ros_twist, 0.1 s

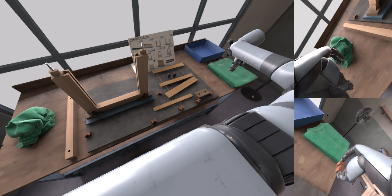R 378 -799 201, -7 6 -100, 1 -100 -6, 15, tips 16 25 123, 25 67 125, 6 45 64, -14 43 57. L 410 557 173, -14 18 -97, -94 28 19, 80, tips 17 1 123, 28 -94 125, 6 -95 125, -17 -95 121. Base. Head -24 55. Camera 116 -30 633, 52 -23 -82, -41 -91 0

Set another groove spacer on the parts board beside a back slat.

right_twist: {linear: {x: 0.012, y: 0.163, z: 0.093}, angular: {x: 0.31, y: 0.29, z: 0.67}}
right_gripper: {position: 0.000}
right_thumb: {thumb_x: 0.000, thumb_y: 0.000, thumb_z: 0.000}
right_index: {index_x: 0.000, index_y: 0.000, index_z: 0.000}
right_middle: {middle_x: 0.000, middle_y: 0.000, middle_z: 0.000}
right_ring: {ring_x: 0.000, ring_y: 0.000, ring_z: 0.000}
left_twist: {linear: {x: 0.000, y: 0.000, z: 0.000}, angular: {x: 0.00, y: 0.00, z: 0.00}}
left_gripper: {position: 0.080}
left_thumb: {thumb_x: 0.000, thumb_y: 0.000, thumb_z: 0.000}
left_index: {index_x: 0.000, index_y: 0.000, index_z: 0.000}
left_middle: {middle_x: 0.000, middle_y: 0.000, middle_z: 0.000}
left_ring: {ring_x: 0.000, ring_y: 0.000, ring_z: 0.000}
cmd_vel: {linear: {x: 0.000, y: 0.000}, angular: {z: 0.00}}
head: {pan: 0.00, tilt: 0.00}
